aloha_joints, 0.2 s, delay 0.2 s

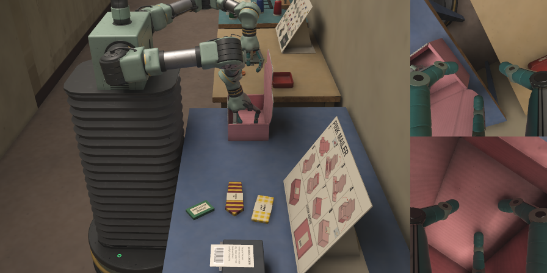R joints 99 0 -129 100 -123 62 90, 478 28 21, 26 1 -97, -96 -3 -26, 67, tips 0 -42 144, 36 21 144, -36 21 144. L joints 99 50 -100 103 -117 103 112, 495 272 171, 0 -2 -100, -2 100 -2, 71, tips 0 44 146, 38 -22 146, -37 -22 146. Torso joints 346. Base. Camera 433 -1546 980, -7 84 -54, 100 6 -4
[1.732, 0.869, -1.742, 1.801, -2.035, 1.790, 1.949, 0.50, 0.000, 0.044, 0.146, 0.038, -0.022, 0.146, -0.037, -0.022, 0.146, 1.726, -0.004, -2.250, 1.749, -2.148, 1.087, 1.568, 0.47, 0.000, -0.042, 0.144, 0.036, 0.021, 0.144, -0.036, 0.021, 0.144, 0.346, 0.000, 0.000, 0.000]

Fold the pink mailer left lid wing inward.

[1.727, 1.025, -1.630, 1.732, -1.865, 1.650, 1.598, 0.50, 0.000, 0.044, 0.146, 0.037, -0.022, 0.146, -0.037, -0.022, 0.146, 1.713, -0.009, -2.262, 1.732, -2.151, 1.072, 1.571, 0.48, 0.000, -0.042, 0.144, 0.036, 0.021, 0.144, -0.037, 0.022, 0.144, 0.343, 0.000, 0.000, 0.000]
